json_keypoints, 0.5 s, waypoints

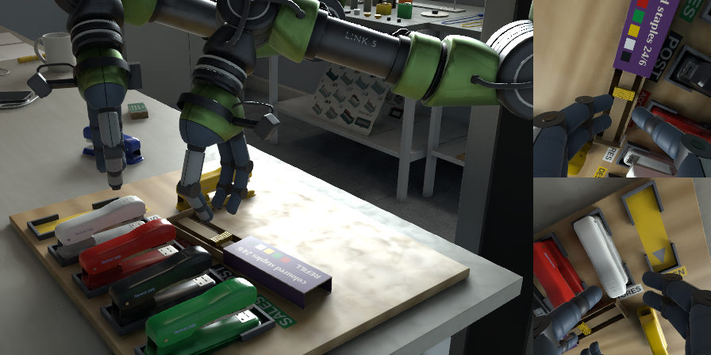R 599 -179 855, 0 0 -100, -32 -95 0, 42, tips 0 -30 145, 12 29 146, -12 29 147. L 516 -69 821, 1 0 -100, 94 33 1, 20, tips 0 19 146, 12 -18 147, -12 -18 147. Camera 873 525 1160, -54 -74 -40, -80 59 -1
{"right": {"points": [599.3, -179.6, 974.9, 608.7, -150.2, 854.9, 588.9, -208.5, 854.9], "thumb": [0.0, -29.9, 145.0], "index": [11.5, 29.0, 146.3], "middle": [-11.5, 28.7, 146.9]}, "left": {"points": [514.8, -68.8, 941.3, 534.2, -62.3, 821.4, 496.8, -75.5, 821.2], "thumb": [0.0, 18.8, 145.8], "index": [11.5, -17.9, 146.8], "middle": [-11.5, -17.9, 146.6]}}

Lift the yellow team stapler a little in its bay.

{"right": {"points": [490.7, -175.0, 972.5, 503.6, -147.9, 852.3, 492.3, -208.6, 853.2], "thumb": [0.0, -29.8, 145.1], "index": [11.5, 29.1, 146.2], "middle": [-11.5, 29.0, 146.8]}, "left": {"points": [515.4, -24.4, 975.7, 533.2, -17.8, 855.6, 495.9, -31.0, 855.9], "thumb": [0.0, 18.9, 146.0], "index": [11.5, -17.2, 146.9], "middle": [-11.5, -18.0, 146.6]}}
